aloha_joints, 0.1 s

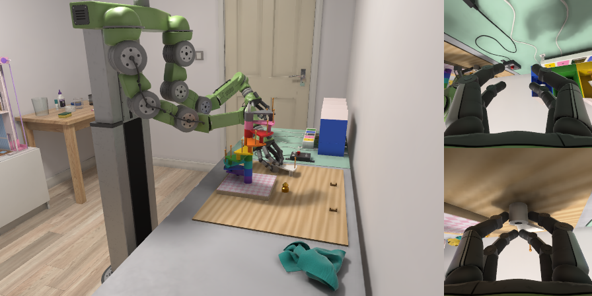R joints -49 15 37 40 -12 -102 23, 560 96 821, 60 -35 -72, 51 86 0, 29, tips 18 -21 147, 18 24 147, -18 8 147, -18 -7 147. L joints 62 -13 59 69 103 -141 -108, 420 465 931, 61 -36 -71, 50 87 0, 44, tips 18 30 146, 18 -30 147, -18 -30 147, -18 29 146. Torso joints 680. Base. Camera 762 -1156 1310, -32 89 -31, 94 33 -1
[1.090, -0.226, 1.037, 1.202, 1.799, -2.457, -1.892, 0.35, 0.018, 0.030, 0.146, 0.018, -0.030, 0.147, -0.018, -0.030, 0.147, -0.018, 0.029, 0.146, -0.859, 0.254, 0.650, 0.702, -0.206, -1.776, 0.395, 0.23, 0.018, -0.021, 0.147, 0.018, 0.024, 0.147, -0.018, 0.008, 0.147, -0.018, -0.007, 0.147, 0.680, 0.000, 0.000, 0.000]

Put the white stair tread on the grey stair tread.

[1.090, -0.226, 1.037, 1.202, 1.799, -2.457, -1.892, 0.35, 0.018, 0.030, 0.146, 0.018, -0.030, 0.146, -0.018, -0.030, 0.147, -0.018, 0.030, 0.146, -0.859, 0.254, 0.650, 0.702, -0.206, -1.776, 0.395, 0.11, 0.018, -0.011, 0.143, 0.018, 0.010, 0.142, -0.018, -0.004, 0.141, -0.018, 0.005, 0.140, 0.680, 0.000, 0.000, 0.000]
